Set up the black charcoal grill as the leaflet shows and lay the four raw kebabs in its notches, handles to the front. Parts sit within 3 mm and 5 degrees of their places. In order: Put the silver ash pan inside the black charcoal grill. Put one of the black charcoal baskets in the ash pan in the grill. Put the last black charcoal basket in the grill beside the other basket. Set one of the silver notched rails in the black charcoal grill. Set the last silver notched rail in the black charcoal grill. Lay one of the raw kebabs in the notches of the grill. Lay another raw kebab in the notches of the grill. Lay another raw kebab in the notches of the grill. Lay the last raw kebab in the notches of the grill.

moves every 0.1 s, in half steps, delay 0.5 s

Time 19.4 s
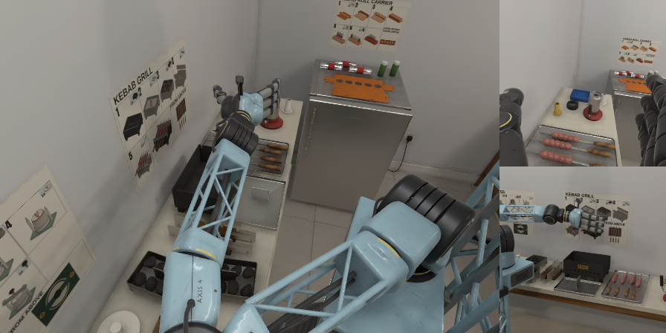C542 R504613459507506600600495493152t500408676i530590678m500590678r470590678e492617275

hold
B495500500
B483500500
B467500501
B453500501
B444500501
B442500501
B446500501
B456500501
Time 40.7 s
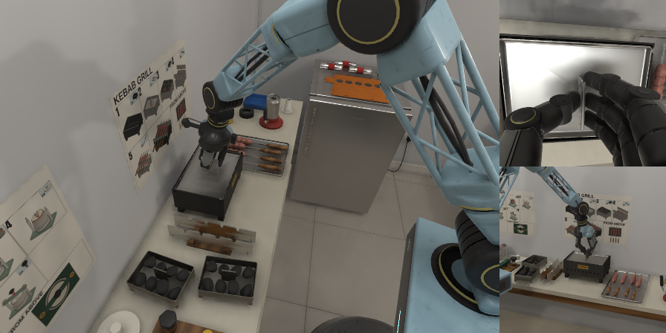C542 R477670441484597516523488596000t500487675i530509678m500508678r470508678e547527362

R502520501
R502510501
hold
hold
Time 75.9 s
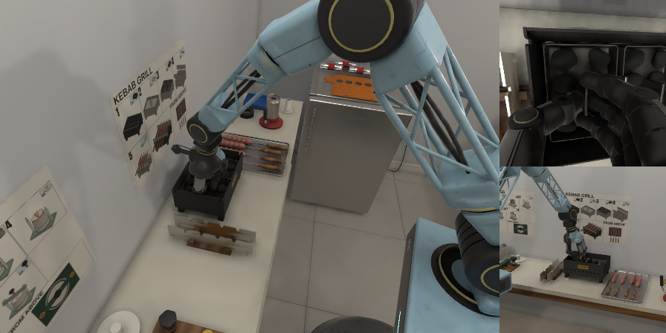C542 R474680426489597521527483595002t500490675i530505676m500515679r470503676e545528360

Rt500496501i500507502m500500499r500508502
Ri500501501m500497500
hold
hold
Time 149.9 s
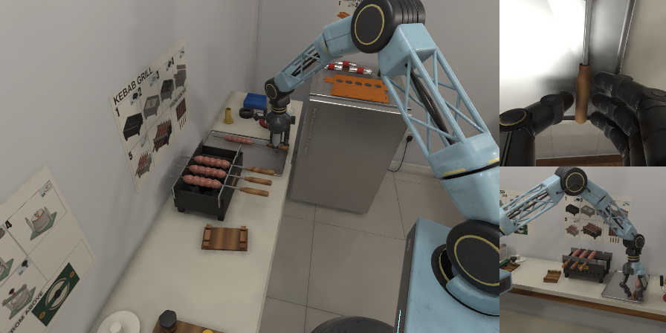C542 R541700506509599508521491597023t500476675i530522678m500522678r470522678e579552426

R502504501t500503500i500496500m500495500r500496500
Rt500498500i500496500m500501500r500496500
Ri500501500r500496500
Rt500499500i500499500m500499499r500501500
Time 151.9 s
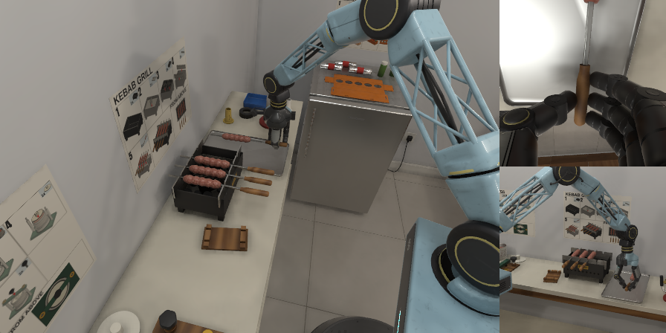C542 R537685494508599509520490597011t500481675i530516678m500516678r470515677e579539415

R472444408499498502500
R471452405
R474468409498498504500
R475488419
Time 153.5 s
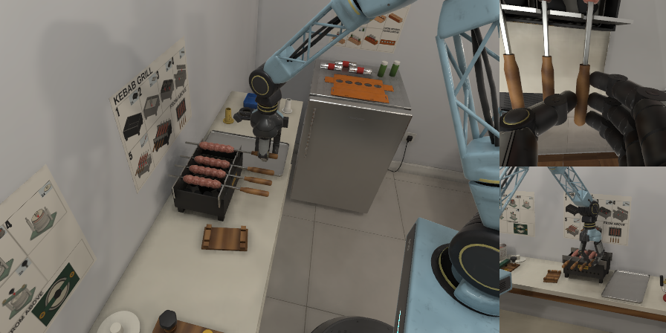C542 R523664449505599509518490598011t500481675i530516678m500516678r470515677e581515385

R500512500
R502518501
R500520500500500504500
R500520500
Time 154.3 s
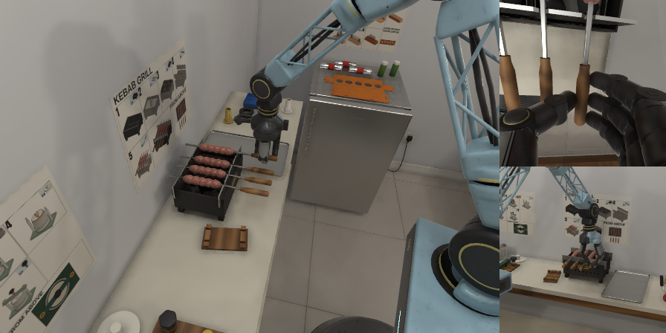C542 R523668449504600509517490598011t500481675i530516678m500516678r470515677e581516387

R500500500
hold
hold
R500500500500498500500t500511496i500494498m500493498r500496499
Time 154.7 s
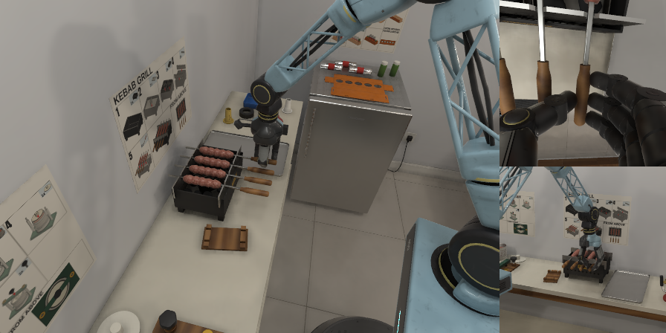C542 R523672449503600509518491598011t500481675i530516678m500516678r470515677e580518388

Rt500501500i500499500m500499500r500499500
R500500500500500500500t500499500i500501500m500501500r500501500
hold
Rt500500499i500501499m500501499r500501499
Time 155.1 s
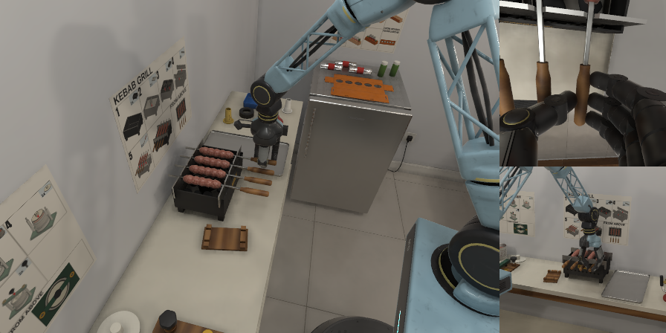C542 R523672449503600509518490598011t500481675i530516678m500516678r470515677e580518388

Rt500499500m500501500r500501500
Rt500498500i500502500m500502500r500503500
Rt500498499r500502500
hold
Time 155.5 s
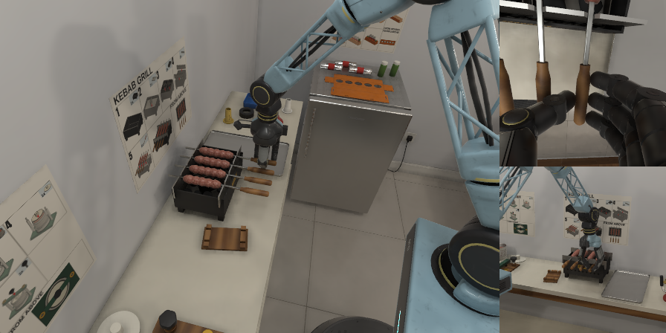C542 R523672450503600509517490598015t500479675i530518678m500517678r470516677e580518389

Rt500499500i500502500m500503500r500503500
Rr500503501
Ri500502500r500503501
Rt500500501
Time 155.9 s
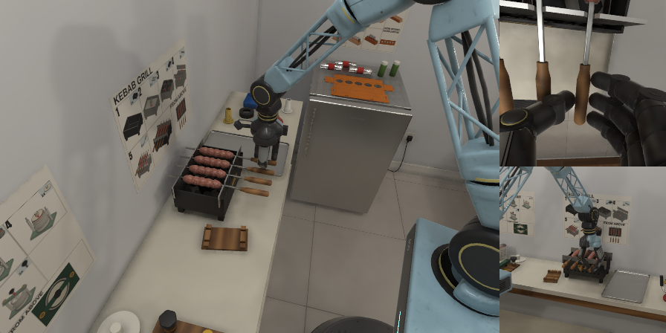C542 R523672449503600509517490598018t500477675i530519678m500519678r470518677e580518389

R500498500
R500494500
R500486500
R503474499501500503500
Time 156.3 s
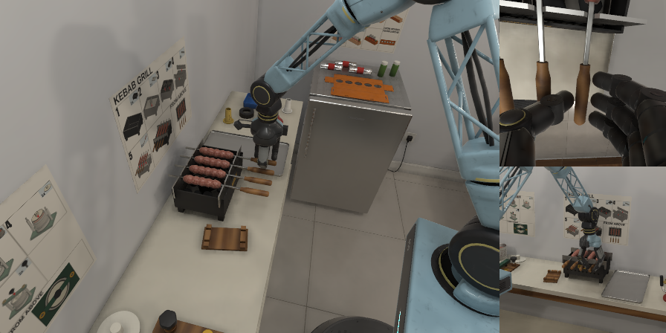C542 R523672449503600509517490598022t500476675i530521678m500521678r470521678e580518389

R504464500504500505500
R508456498508498511500
R509454496511498517500
R514454494515498524500
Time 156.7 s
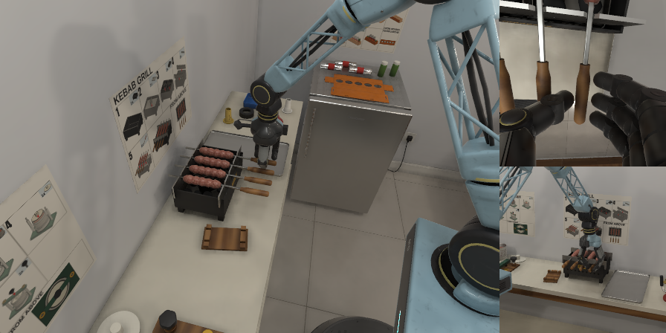C542 R523671450503600509517490598022t500476676i530522678m500522678r470521678e580517388

R517456493517500527500
R516464495516498525500
R514470496516498522500
R508480498509500516500
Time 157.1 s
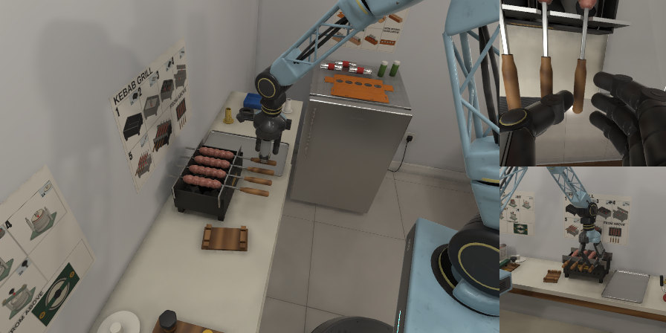C542 R524663449496599514517487598022t500476676i530522678m500522678r470521678e587512382

R505486498506500510500
hold
R500498500501500503500
hold
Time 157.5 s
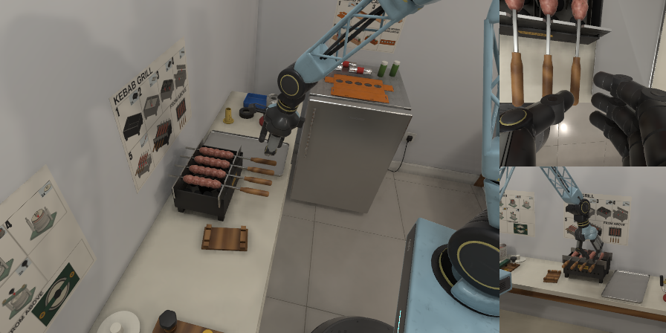C542 R527655449480595525519479596022t500476676i530522678m500522678r470521678e597505373

hold
hold
hold
hold
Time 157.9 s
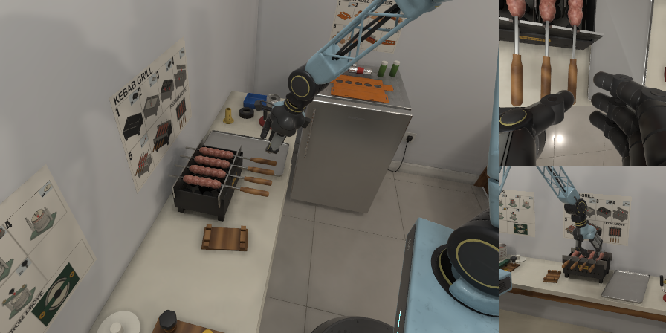C542 R527653449475593528521477595022t500476676i530522678m500522678r470521678e600504372

hold
hold
hold
hold
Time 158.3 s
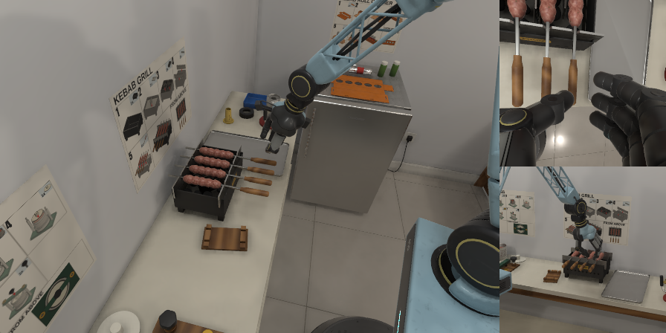C542 R527653449475593528521477595022t500476676i530522678m500522678r470521678e600504372

hold
hold
hold
hold
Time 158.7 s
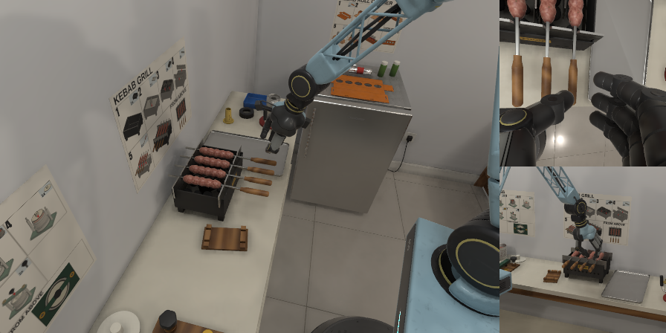C542 R527653449475593528521477595022t500476676i530522678m500522678r470521678e600504372

hold
hold
hold
hold
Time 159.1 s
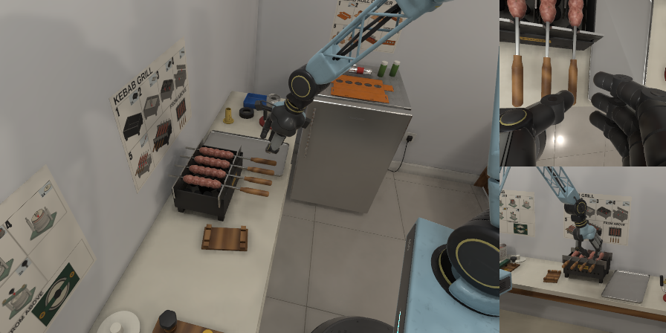C542 R527653449475593528521477595022t500476676i530522678m500522678r470521678e600504372

hold
hold
hold
hold
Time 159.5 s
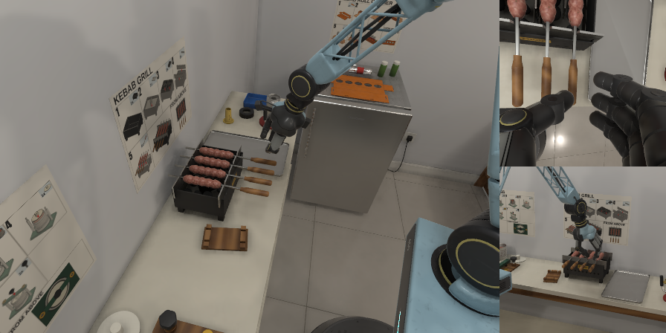C542 R527653449475593528521477595022t500476676i530522678m500522678r470521678e600504372

done
